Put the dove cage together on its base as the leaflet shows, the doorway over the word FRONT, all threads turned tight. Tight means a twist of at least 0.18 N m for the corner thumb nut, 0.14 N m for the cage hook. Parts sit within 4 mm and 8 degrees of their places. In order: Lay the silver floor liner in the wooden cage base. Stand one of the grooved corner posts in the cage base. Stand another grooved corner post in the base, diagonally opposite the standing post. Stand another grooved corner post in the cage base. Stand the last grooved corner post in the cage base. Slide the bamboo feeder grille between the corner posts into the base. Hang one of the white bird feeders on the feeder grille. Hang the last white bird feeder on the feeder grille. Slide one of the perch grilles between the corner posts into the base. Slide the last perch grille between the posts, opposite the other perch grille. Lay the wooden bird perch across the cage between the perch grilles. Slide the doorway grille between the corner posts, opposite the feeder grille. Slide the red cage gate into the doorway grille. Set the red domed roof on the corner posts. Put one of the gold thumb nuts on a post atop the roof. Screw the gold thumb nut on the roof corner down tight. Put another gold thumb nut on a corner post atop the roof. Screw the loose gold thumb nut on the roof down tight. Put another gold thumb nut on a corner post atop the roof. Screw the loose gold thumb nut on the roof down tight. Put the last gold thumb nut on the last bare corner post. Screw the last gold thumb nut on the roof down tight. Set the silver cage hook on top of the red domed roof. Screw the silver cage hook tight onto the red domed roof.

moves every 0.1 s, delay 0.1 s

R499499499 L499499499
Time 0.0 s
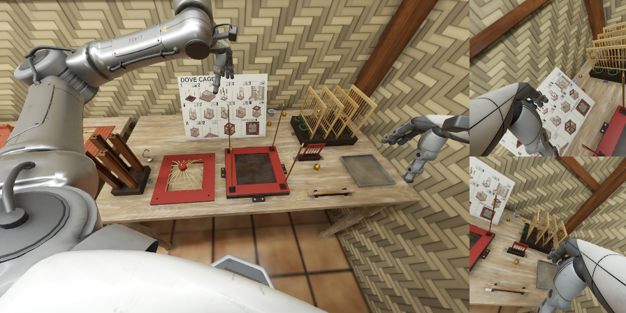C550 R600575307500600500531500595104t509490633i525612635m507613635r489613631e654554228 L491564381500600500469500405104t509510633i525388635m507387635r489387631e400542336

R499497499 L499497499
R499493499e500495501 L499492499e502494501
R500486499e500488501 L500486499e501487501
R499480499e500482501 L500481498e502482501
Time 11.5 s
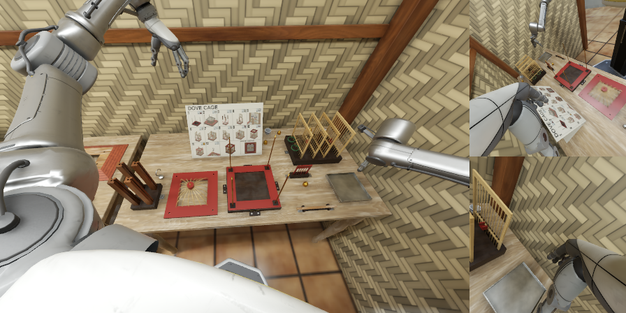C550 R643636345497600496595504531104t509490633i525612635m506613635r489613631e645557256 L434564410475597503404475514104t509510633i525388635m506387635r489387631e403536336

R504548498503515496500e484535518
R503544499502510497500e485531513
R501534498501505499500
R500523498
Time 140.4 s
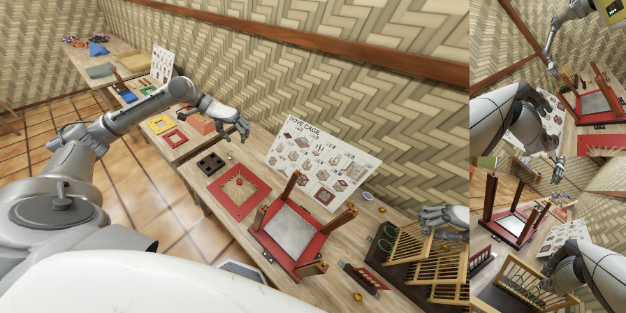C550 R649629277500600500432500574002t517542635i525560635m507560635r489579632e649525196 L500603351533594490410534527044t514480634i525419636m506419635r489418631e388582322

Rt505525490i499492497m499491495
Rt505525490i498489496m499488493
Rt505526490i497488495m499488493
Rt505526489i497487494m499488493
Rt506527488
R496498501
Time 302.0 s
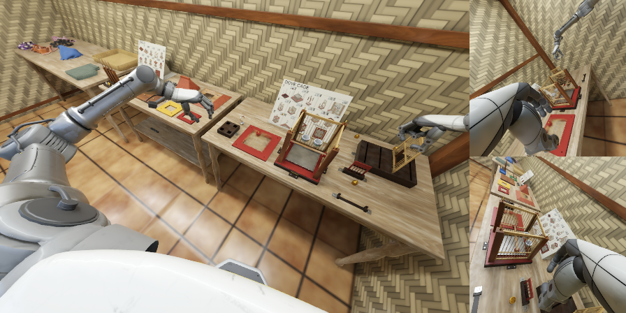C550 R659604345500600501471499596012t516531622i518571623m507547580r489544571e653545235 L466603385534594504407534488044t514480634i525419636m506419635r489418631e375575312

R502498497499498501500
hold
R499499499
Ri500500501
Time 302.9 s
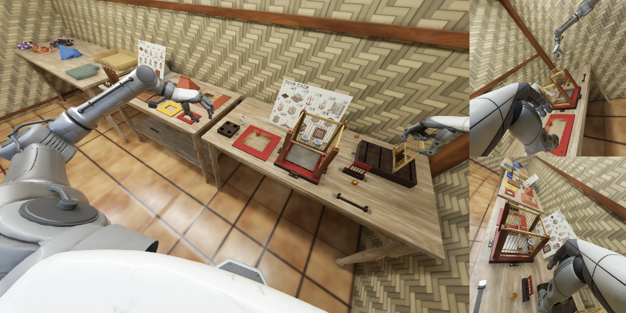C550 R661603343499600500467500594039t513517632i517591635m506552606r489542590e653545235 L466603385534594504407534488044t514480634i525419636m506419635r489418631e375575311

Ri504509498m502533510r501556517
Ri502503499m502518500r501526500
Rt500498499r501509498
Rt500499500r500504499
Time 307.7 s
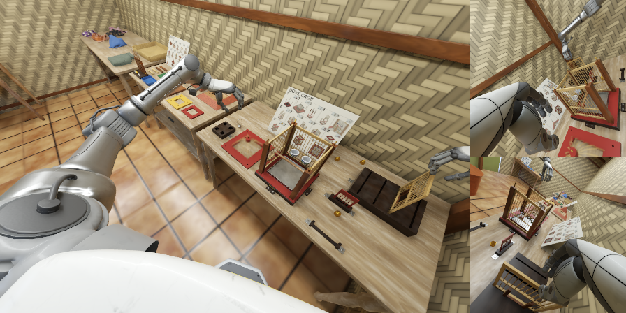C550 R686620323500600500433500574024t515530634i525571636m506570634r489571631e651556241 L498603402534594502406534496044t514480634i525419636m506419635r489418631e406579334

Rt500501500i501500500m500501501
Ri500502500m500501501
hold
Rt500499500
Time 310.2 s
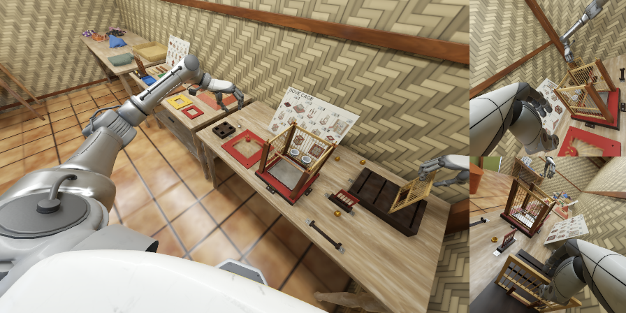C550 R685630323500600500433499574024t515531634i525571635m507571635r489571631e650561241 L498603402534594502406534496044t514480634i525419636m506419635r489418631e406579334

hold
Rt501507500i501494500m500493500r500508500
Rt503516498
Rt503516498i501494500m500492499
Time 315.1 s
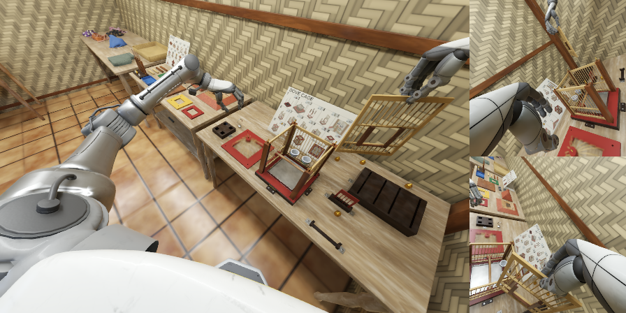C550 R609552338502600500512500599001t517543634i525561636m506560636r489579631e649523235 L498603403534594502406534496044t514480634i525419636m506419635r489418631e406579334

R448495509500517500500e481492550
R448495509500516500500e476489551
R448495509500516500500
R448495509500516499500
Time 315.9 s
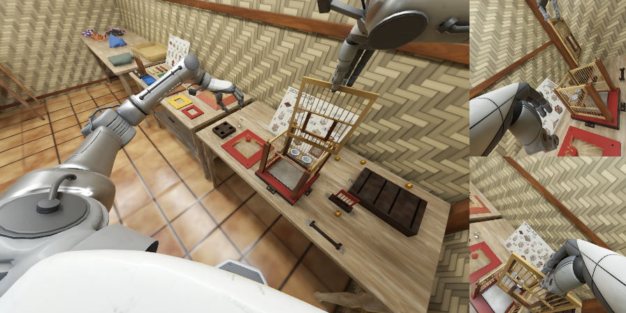C550 R564549347502600499559500581001t517543634i525561636m506560636r489579631e625511275 L498603402534594502406534496044t514480634i525419636m506419635r489418631e406579333

R462507505500512500500e457477522
R477521503500507500500e475499519
R491531501500503500500
R500531499
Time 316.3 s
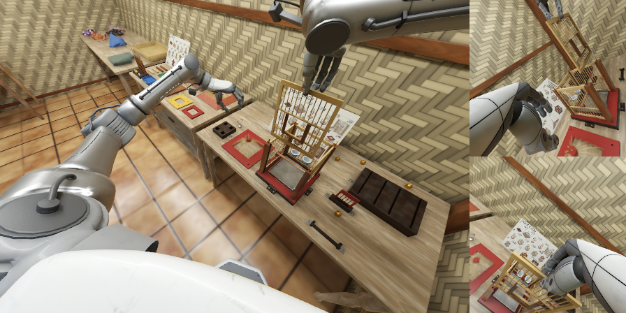C550 R550556349502600498570500571001t517543634i525561636m506560636r489579631e609501284 L498603402534594502406534496044t514480634i525419636m506419635r489418631e407579334

R502523498
R500511497501500501500
hold
hold
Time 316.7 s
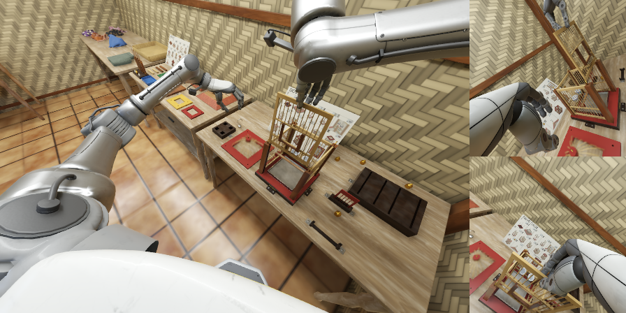C550 R549564349502600498571500571001t517543634i525561636m506560636r489579631e608506287 L498603402534594502406534496044t514480634i525419636m506419635r489418631e406579333

hold
hold
hold
hold
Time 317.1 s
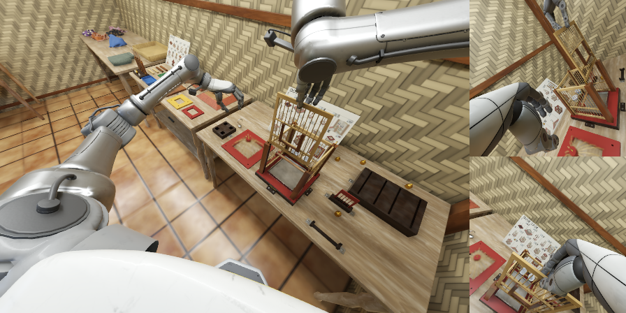C550 R550564349502600498571500571001t517543634i525561636m506560636r489579631e609506287 L498603402534594502406534496044t514480634i525419636m506419635r489418631e407579333

hold
hold
hold
hold
R503500498
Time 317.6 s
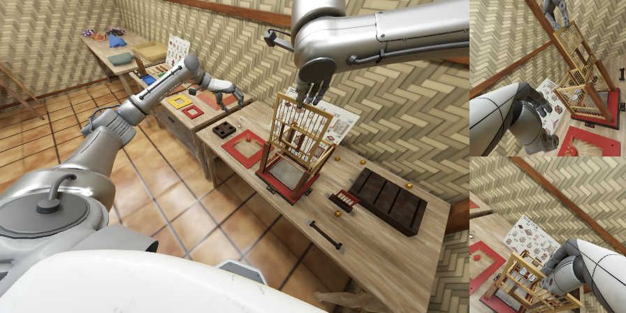C550 R550564349502600498571500571001t517543634i525561636m506560636r489579631e609506287 L498603402534594502406534496044t514480634i525419636m506419635r489418631e407579333

hold
hold
R501499498
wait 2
R502501498
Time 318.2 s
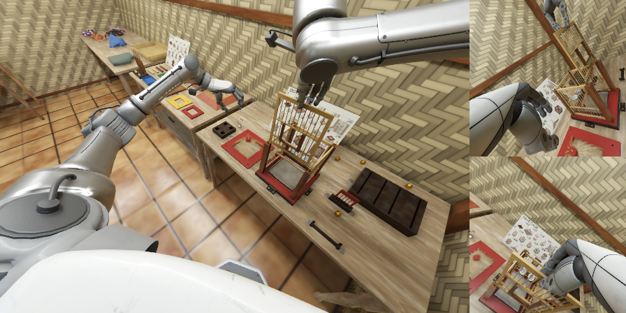C550 R550564349502600498571500571001t517543634i525561636m506560636r489579631e609506287 L498603402534594502406534496044t514480634i525419636m506419635r489418631e407579333

R503505497499500499500
R503505496
hold
hold
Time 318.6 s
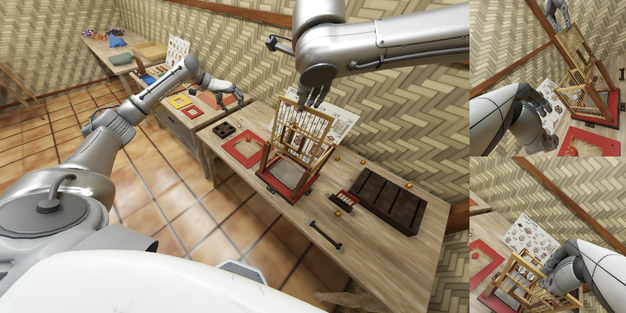C550 R551566348502600497571500571001t517543634i525561636m506560636r489579631e609507287 L498603402534594502406534496044t514480634i525419636m506419635r489418631e407579333

R501499498
hold
hold
hold
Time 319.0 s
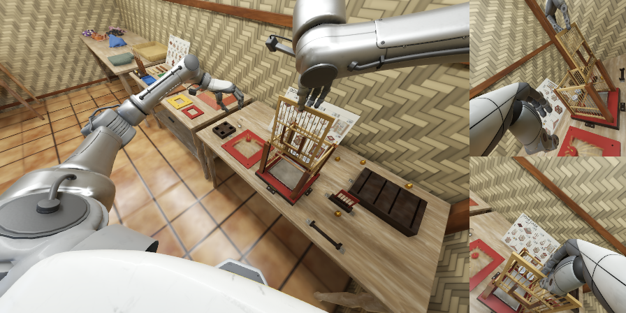C550 R551566348502600497571500571001t517543634i525561636m506560636r489579631e610507287 L498603402534594502406534496044t514480634i525419636m506419635r489418631e407579333

hold
hold
hold
R500501498
R499504498
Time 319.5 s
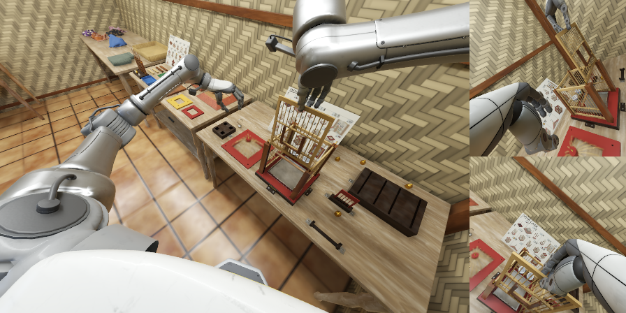C550 R551566348502600497571500571001t517543634i525561636m506560636r489579631e610507287 L498603402534594502406534496044t514480634i525419636m506419635r489418631e407579333

R500505499
R500505500500500501500
R500504499
R501504498
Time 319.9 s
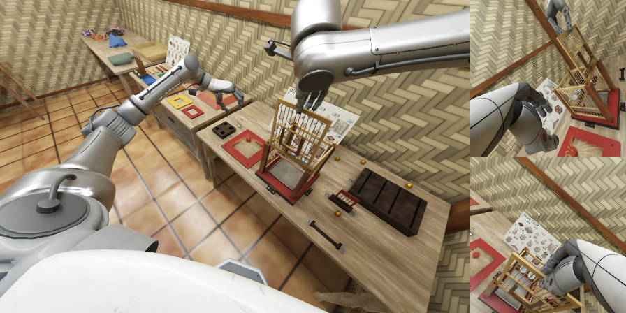C550 R551569349502600497571501571001t517543634i525561636m506560636r489579631e610508288 L498603402534594502406534496044t514480634i525419636m506419635r489418631e407579333

R501504498
R501504498
hold
R501500499
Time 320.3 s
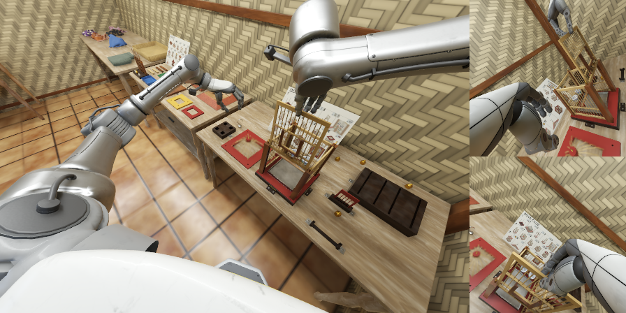C550 R551571349502600497571501571001t517543635i525561636m506560636r489579631e610510288 L498603402534594502406534496044t514480634i525419636m506419635r489418631e407579333

hold
hold
R503505496501500501500
R505511493502500502500
R506514493502500503500
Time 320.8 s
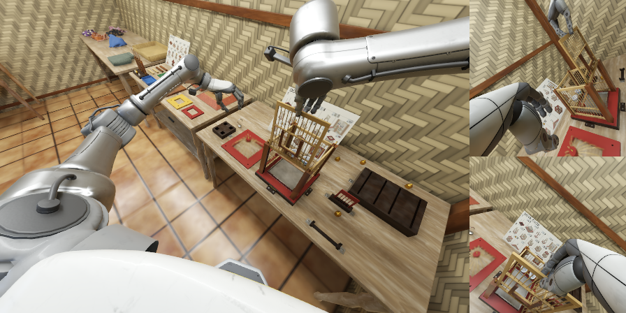C550 R551572349501600498571501571001t517543635i525561636m506560636r489579631e611510288 L498603402534594502406534496044t514480634i525419636m506419635r489418631e407579333

R505516494502500503500
R503524496e504514503
R501532498e501518507
R500538499e500523509
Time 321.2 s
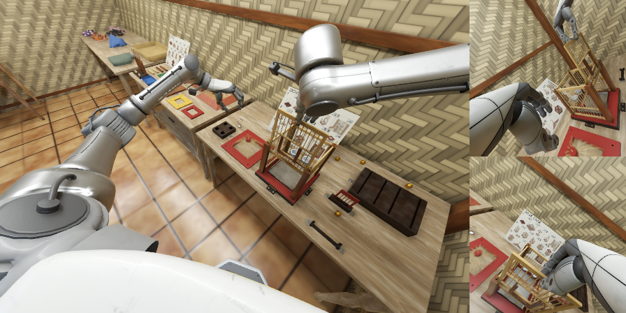C550 R552580347498600500571501571001t517543635i525561636m506560636r489579631e614515288 L498603402534594502406534496044t514480634i525419636m506419635r489418631e406579334

R500543499
R501545498
R501545497
R501544498
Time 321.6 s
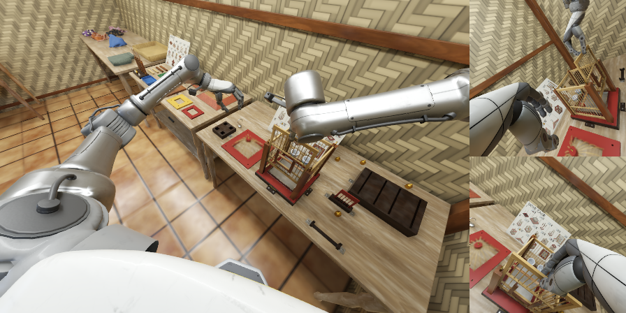C550 R553599347498600500571501571001t517543635i525561636m506560636r489579631e614527291 L498603402534594502406534496044t514480634i525419636m506419635r489418631e407579333

R501541498e496527507
R500534498
R500524498
R501515498
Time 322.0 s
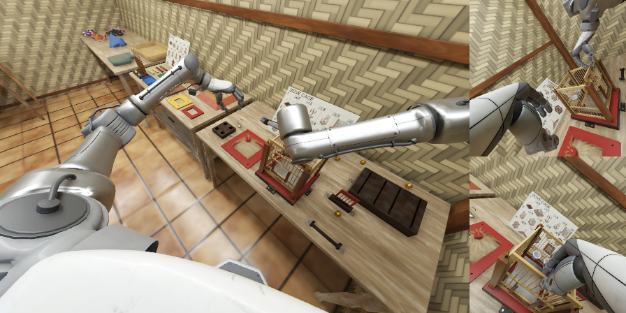C550 R552616347498600500571501571001t517543635i525561636m506560636r489579631e613538294 L498603402534594502406534496044t514480634i525419636m506419635r489418631e406579333

R501510498
R501507499
R501506499
hold
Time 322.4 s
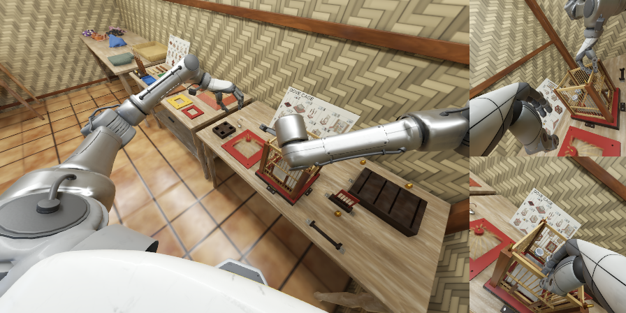C550 R552622347498600500571501571001t517543635i525561636m506560636r489579631e613542295 L498603402534594502406534496044t514480634i525419636m506419635r489418631e406579333

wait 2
R501501498t502511497i499494498m500494497
Rt501504499i500498499m500498499
Rt500499500i500501500m500501500
Rr500501500
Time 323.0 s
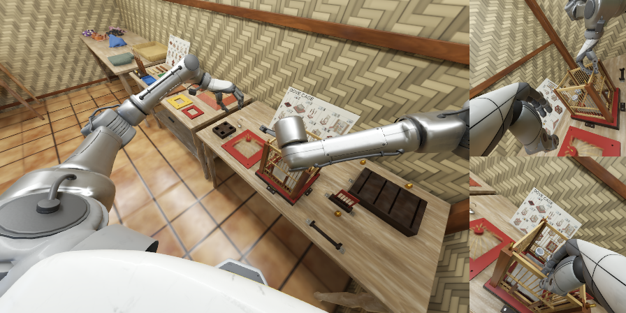C550 R552623347498600500571501571002t517542635i525561636m506560636r489579631e613543295 L498603402534594502406534496044t514480634i525419636m506419635r489418631e407579334

Ri500501500m500501500r500502500
Rt500500499i500501500m500501500r500502500
Rt500497500i500503500m500503500r500504500
Rt499492500i500506500m500506500r500506500
Rt498490500i500507500m500508500r500508500
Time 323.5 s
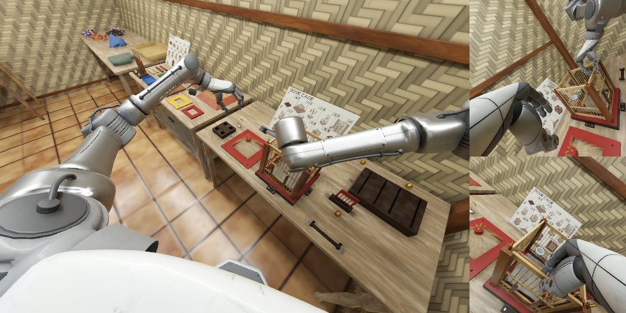C550 R552623347498600500571501571006t517541634i525563636m506563636r489582631e613543295 L498603402534594502406534496044t514480634i525419636m506419635r489418631e407579333

Rt499493500m500505500r500505500
Ri500502500r500501500
hold
Rr500498500
Rr500497500
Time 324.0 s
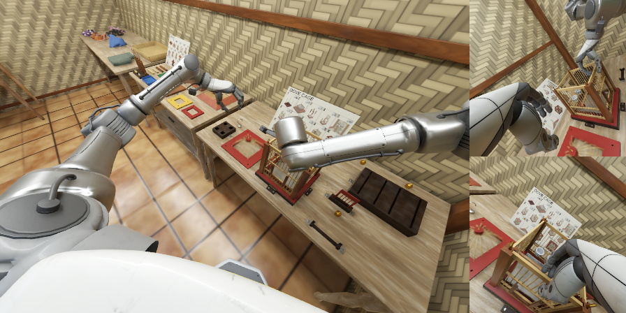C550 R552623347498600500571501571023t515531635i525570636m506570636r489588631e613543295 L498603402534594502406534496044t514480634i525419636m506419635r489418631e407579333

Rr500497500
Rr500497500
Rr500497500
Rr500497500
Rr500497500
Rr500497500
Rr500497500
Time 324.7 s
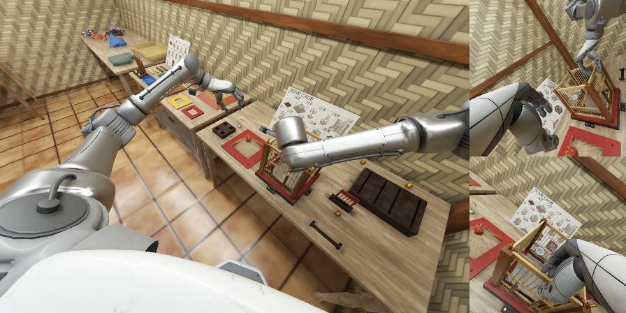C550 R552623347498600500571501571023t515531635i525570636m506570636r489582631e613543295 L498603402534594502406534496044t514480634i525419636m506419635r489418631e407579333

Rr500497500
hold
R500498499r500498500e499500501 Le504502502
Rr500497500e499501500 Le504503503
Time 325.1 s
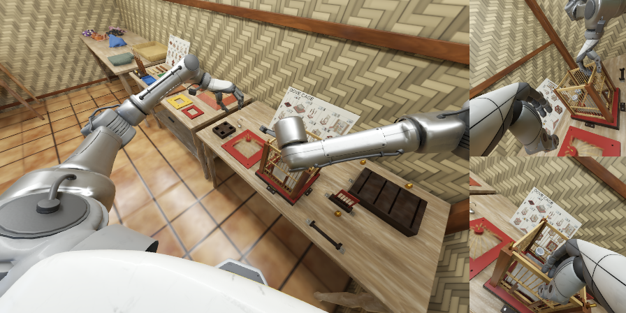C550 R552623347498600500571501571023t515531635i525570636m506570636r489578631e613543295 L498603402534594502406534496044t514480634i525419636m506419635r489418631e407579333

Rr500497500e500503499 L500498498e504505504
Rr500497500e501505499 Le504506504
Rr500497500e501505499 Le504507504
Rr500497500e500505499 Le504507505
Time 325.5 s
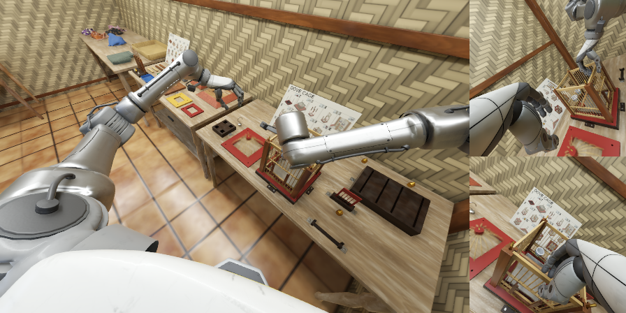C550 R552619347498600500571501571023t515531635i525570636m506570636r489575631e613540294 L498599402534594502406534496044t514480634i525419636m506419635r489418631e406577334

R501499498r500497500e501507498 Le504508505
Re501507498 L501498499e504509505
Rr500498500e500507498 Le505510505
Re500507498 Le505510505
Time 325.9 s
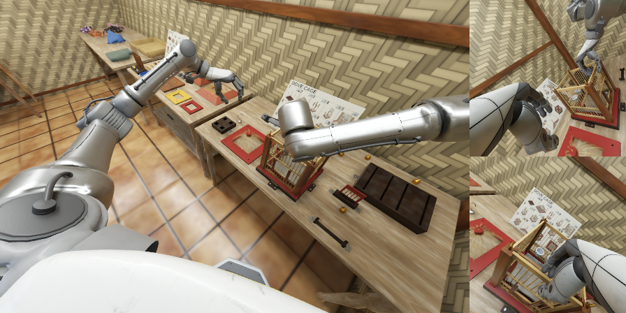C550 R552611347498600500571501571023t515531635i525570636m506570636r489571631e614534294 L498591403534594502406534496044t514480634i525419636m506419635r489418631e406572335

Re500507498 Le505509505
Re500508498 Le505509504
Re500507498 Le505508504
Re500507498 Le504508504
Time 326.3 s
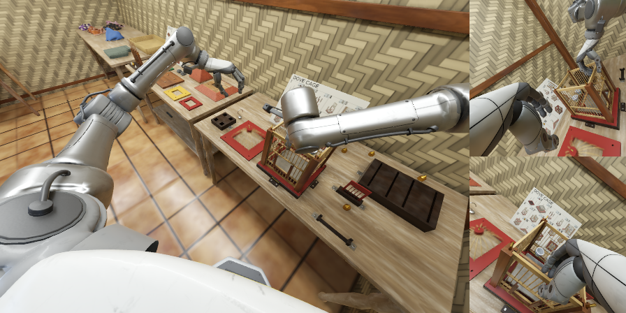C550 R552603347498600500571501571023t515531635i525570636m506570636r489570631e614530292 L498583403534594502406534496044t514480634i525419636m506419635r489418631e407569336

Re500508497 Le505509504
Re499508497 Le505510504
Re499508497 Le506510504
Re499509497 Le506510504
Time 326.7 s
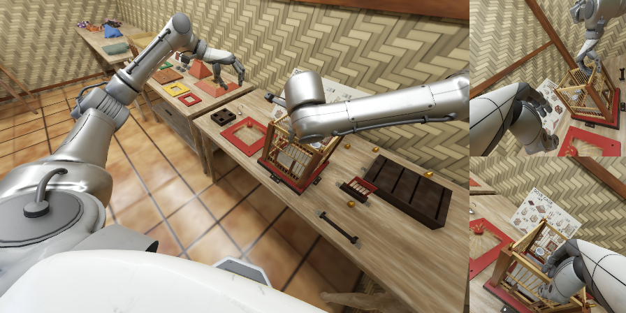C550 R552595347498600500571501571023t515531635i525570636m506570636r489570631e614524291 L498575403534594502406534496044t514480634i525419636m506419635r489418631e407564337

Re499509497 L501499498e506510504
R501500499e499508498 Le506508504
Re499506499 Le505505503
Re499505500 Le504504502
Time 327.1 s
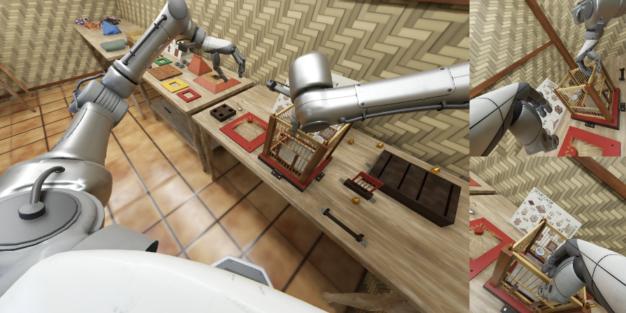C550 R552588347498600500571501571023t515531635i525570636m506570636r489570631e614519289 L498567403534594502406534496044t514480634i525419636m506419635r489418631e408560339

L500500498
hold
hold
hold
R500490498
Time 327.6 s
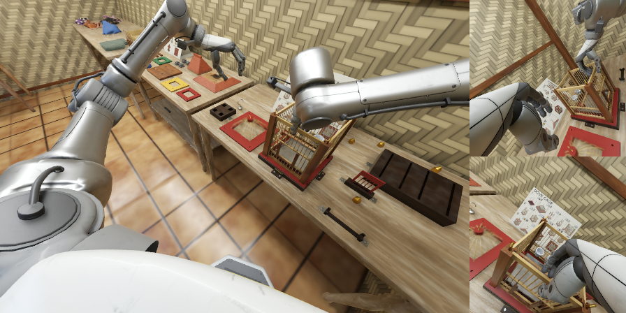C550 R552586347498600500571501571023t515531635i525570636m506570636r489570631e614519289 L498566403534594502406534496044t514480634i525419636m506419635r489418631e408560339

R501478499
R505469501500497498500
R511466504499493497500
R522474511497485494500
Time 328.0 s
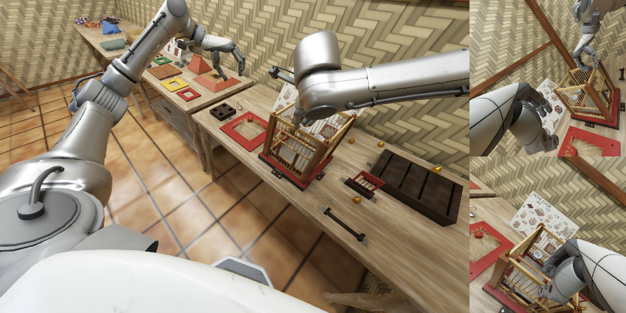C550 R553578347499600500569500572023t515531635i525570636m506570636r489570631e615515287 L498567402534594502406534496044t514480634i525419636m506419635r489418631e408560339

R532484518496478490500
R538490521495475488500 L502499499
R539492521495474488500e515501484
R537493519496475489500
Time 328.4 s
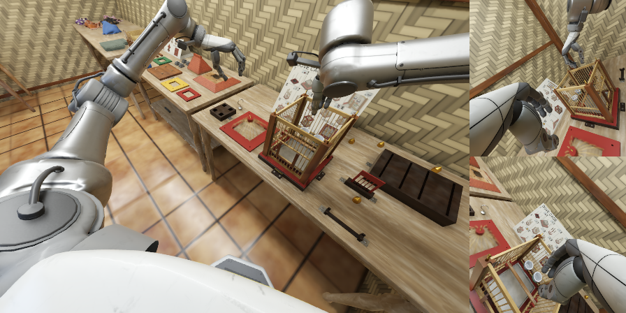C550 R566570355513599495546498589023t515531635i525570636m506570636r489570631e620512281 L498566403534594502406534496044t514480634i525419636m506419635r489418631e408560339

R533493517496477490500
R526494513497482492500
R519497509499487495500
R510498505500493497500
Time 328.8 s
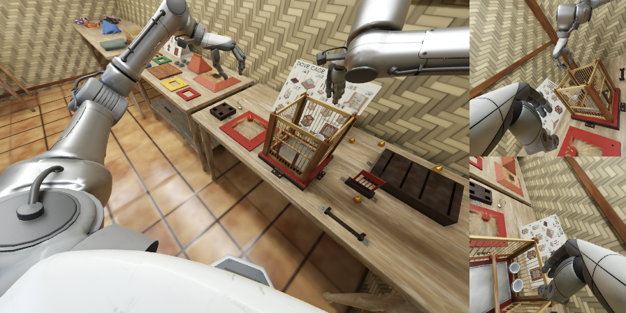C550 R580566363529596496514501599023t515531635i525570636m506570636r489570631e625511275 L498565403534594502406534496044t514480634i525419636m506419635r489418631e408560339

hold
R500499498
hold
hold
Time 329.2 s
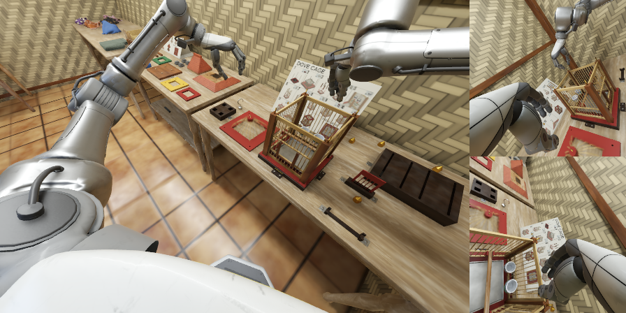C550 R583566364532595497507500600023t515531635i525570636m506570636r489570631e627512274 L498566403534594502406534496044t514480634i525419636m506419635r489418631e408560339

hold
Rt500499500i500502500m500500499
Rt499491501i499512502m499492494r500495497
Rt496476502i497527502m499480475r499480483
Rt495467500i496533500m500479458r500472462
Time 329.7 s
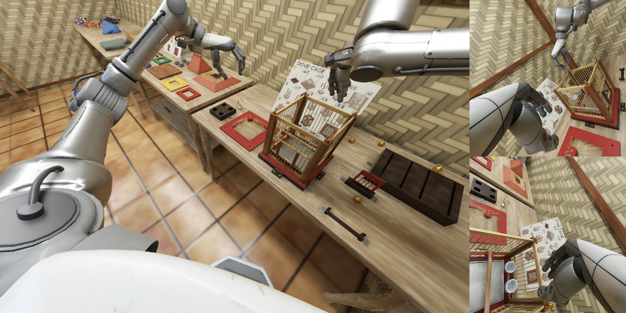C550 R583566364532595497507500600029t514526635i525578637m506564631r489566629e627512274 L498566403534594502406534496044t514480634i525419636m506419635r489418631e408560339

Rt495469497i494528496m501488456r501480453
Ri494515496m501497476r501495464
Rm501499491r500502480
Rm500501496r500501491
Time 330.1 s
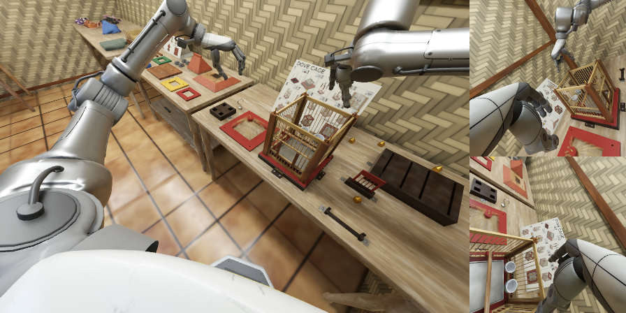C550 R583566364532595497507500600070t509491634i517609636m506546584r489543577e627512274 L498566403534594502406534496044t514480634i525419636m506419635r489418631e408560339

Rr500500496
B499502498
B497509492
B494519483
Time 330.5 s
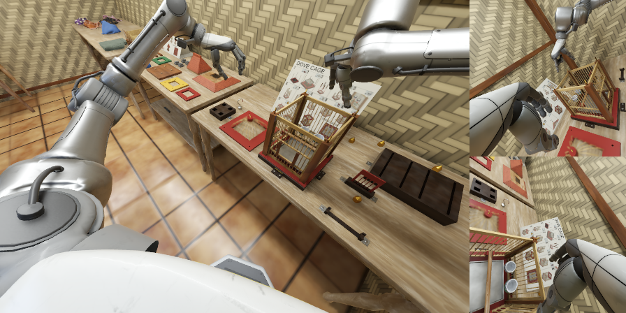C550 R583566364532595497507500600073t509490633i516610635m506547581r489543572e626512274 L498566402534594502406534496044t514480634i525419636m506419635r489418631e408560339

B491529475
R496498499 B488538467
B486546460
B485553454
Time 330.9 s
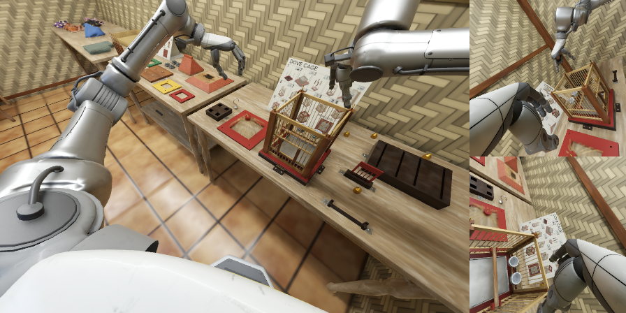C550 R583566364532595497507500600073t509490633i516610635m506547581r489543572e628512276 L497565402534594502406534496044t514480634i525419636m506419635r489418631e408560338

B483559449
B482562446
B482564445
B482564444
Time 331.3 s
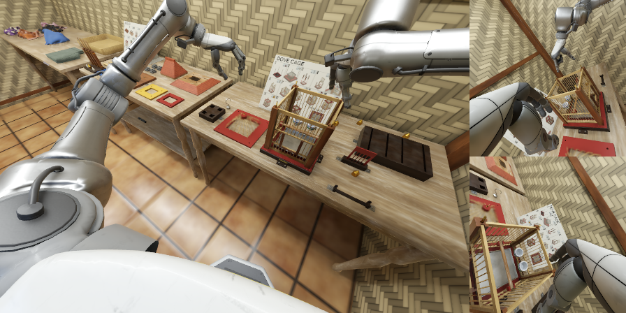C550 R583566364532595497507500600073t509490633i516610635m506547581r489543572e629512277 L498565403534594502406534496044t514480634i525419636m506419635r489418631e409560337

B482563445
B483560448
B484555452
B485549457
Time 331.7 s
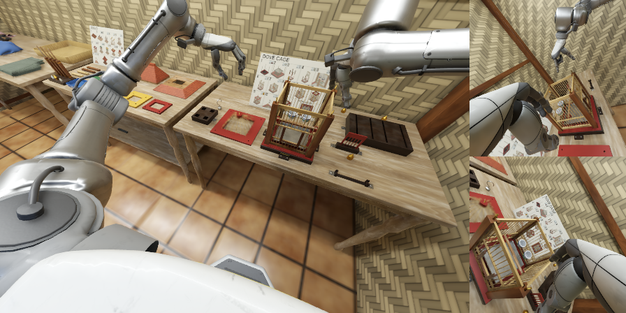C550 R583566364532595497507500600073t509490633i516610635m506547581r489543572e629512277 L498566403534594502406534496044t514480634i525419636m506419635r489418631e410560338

B487542463
B490533471
B493523479
B496514488
